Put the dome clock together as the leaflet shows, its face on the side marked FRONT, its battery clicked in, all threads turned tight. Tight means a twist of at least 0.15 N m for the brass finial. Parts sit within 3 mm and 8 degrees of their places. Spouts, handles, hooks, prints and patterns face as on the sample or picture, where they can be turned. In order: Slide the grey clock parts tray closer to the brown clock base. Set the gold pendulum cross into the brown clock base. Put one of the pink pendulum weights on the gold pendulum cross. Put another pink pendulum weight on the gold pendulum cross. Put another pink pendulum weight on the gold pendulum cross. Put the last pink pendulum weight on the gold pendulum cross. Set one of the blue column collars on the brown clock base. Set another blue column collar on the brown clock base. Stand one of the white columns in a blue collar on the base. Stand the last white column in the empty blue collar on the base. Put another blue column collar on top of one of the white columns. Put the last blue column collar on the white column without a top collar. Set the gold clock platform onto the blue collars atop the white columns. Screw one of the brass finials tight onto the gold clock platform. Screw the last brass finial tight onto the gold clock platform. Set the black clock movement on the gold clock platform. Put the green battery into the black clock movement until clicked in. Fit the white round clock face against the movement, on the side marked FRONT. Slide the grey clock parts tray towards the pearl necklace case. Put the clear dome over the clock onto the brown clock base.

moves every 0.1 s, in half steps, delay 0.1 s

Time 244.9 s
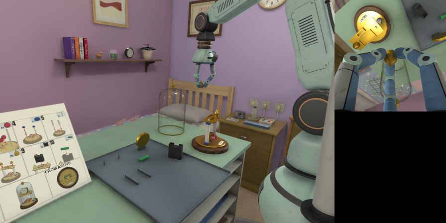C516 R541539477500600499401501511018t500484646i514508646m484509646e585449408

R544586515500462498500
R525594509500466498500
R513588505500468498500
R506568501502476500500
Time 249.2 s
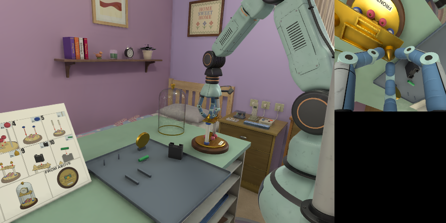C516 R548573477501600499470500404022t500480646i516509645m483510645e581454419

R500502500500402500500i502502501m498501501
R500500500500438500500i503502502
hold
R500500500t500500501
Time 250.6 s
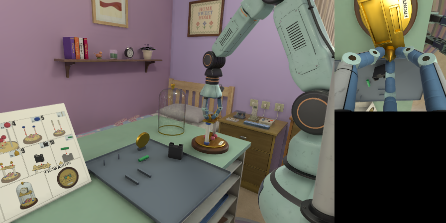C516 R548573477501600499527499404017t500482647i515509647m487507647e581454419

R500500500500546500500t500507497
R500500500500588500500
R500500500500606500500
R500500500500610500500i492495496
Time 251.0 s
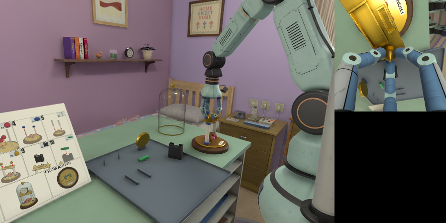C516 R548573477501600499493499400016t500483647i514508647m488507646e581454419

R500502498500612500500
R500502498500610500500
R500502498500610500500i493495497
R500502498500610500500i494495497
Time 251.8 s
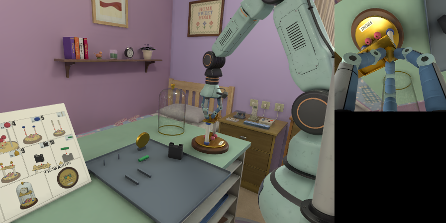C516 R548573478501600500401501517015t500484646i513508646m487508646e581454419

R500502498500610500500
R500502498500610502500
R498504498500610502500
R498504498500610500500m507494496
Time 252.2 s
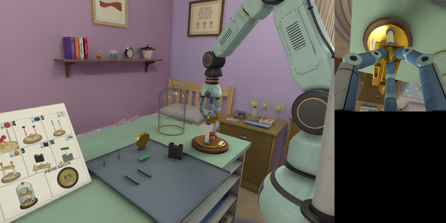C516 R549573478501600500446501584015t500484646i513508647m487508646e581454419

R498502498500610500500
R498502498500610500500
R498502498500610500500
R498502498500610500500
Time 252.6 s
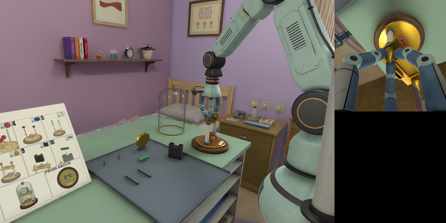C516 R549573478501600499526500597015t500485646i513508647m487509646e581454419

R498502498500610500500
R498502498500610500500
R498502498502610500500i493495496m507493496
R498502498502612500500
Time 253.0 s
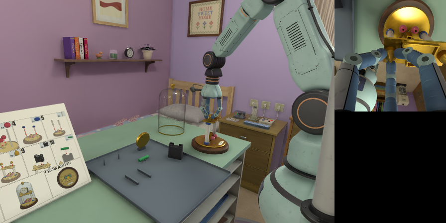C516 R549573477501600499589500546015t500485646i514508647m488509646e581454419

R498502498500610500500
R498502500500610502500
R498502500500608500500i491497496m505493496
R498502500500602500500
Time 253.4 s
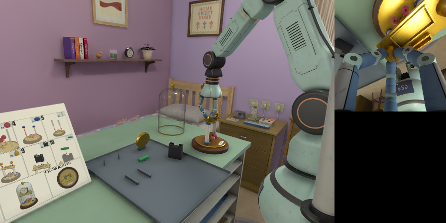C516 R549573477501600499593499464014t500485646i514508647m488508646e581454419

R498502500500564500500
R498502500500524500500
hold
hold
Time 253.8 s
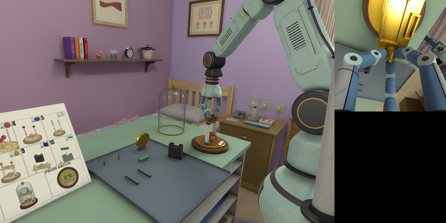C516 R548574477501600499565499424014t500484646i514508647m488507646e581454419

R500500500500500500500
hold
hold
hold
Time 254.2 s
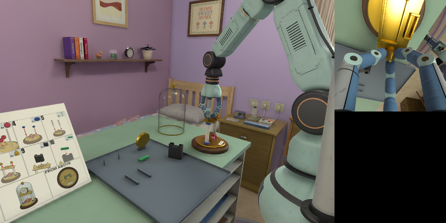C516 R549573477501600499565499424015t500484647i513509646m487507646e581454419

Rt500504498i494497497m504496497
Rt500502499i497499499m502498499
Rt500499500i501500500m499500500
Rt500497500i503501500m498501500
Rt500495500i504502500m496502500
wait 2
Ri502501500m498501501
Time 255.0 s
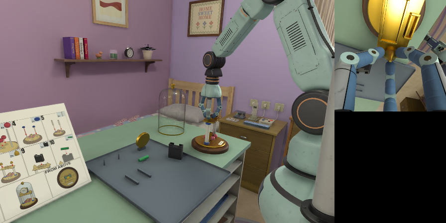C516 R548574477501600499565499424022t500479647i516510646m485509646e581454419

R500500500500496500500m498501501
R500500500500462500500
R500500500500418500500
R500498500500396500500m499501500
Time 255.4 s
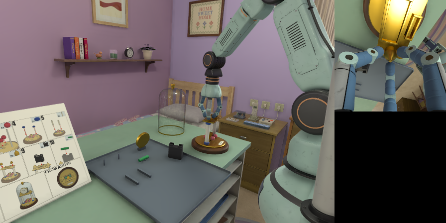C516 R548574477501600499573499432026t500479647i518511647m483510646e581454419

R500496500500392500500
R500498500500388500500
R500498500500390500500
R500500500500390500500
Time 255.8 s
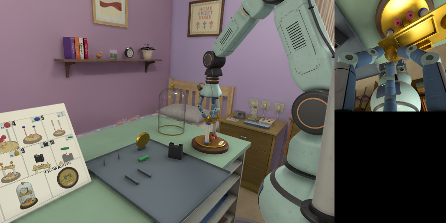C516 R548573477501600500600499506027t500479647i518511647m482511646e581454419

R500500500500390500500
R500500500498392500500
R500500500498390500500
R500500500500388500500
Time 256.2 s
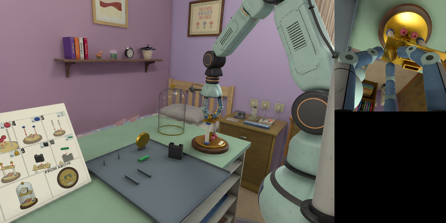C516 R548573477501600499554500584027t500479647i518511647m482511646e581454419

R500500498500392500500
R500500498500392500500
R500500500500390500500
R500500502500388500500
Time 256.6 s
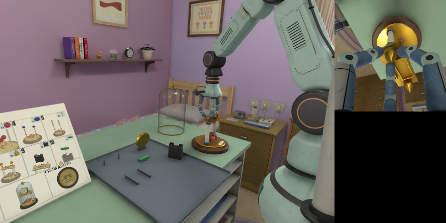C516 R548573477500600499474501597027t500479647i518511647m482511646e581454418

R500500500500390498500
R500500500500392498500
R500500500500390500500
R500500500498390500500
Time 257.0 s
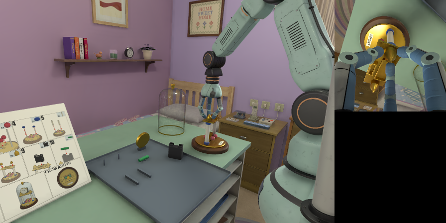C516 R548573477501600500411501545027t500479647i518511647m482511646e581454418

R500500500500392500500
R500500500500390500500
R500500500500388500500
R500500500500388500500
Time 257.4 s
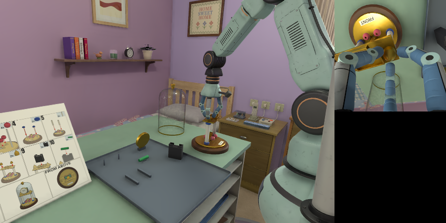C516 R548573477500600500403500475027t500479647i518511647m482511646e581454418

R500500500500390498500
R500502500500392498500
R498504500500388500500
R500504500500388500500
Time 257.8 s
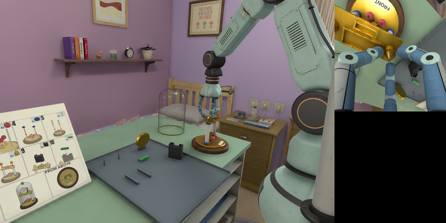C516 R548573477501600500454500411027t500479647i518511647m482511646e581454419

R500502500500394500500
R500500500500428500500
R500500500500470500500
hold
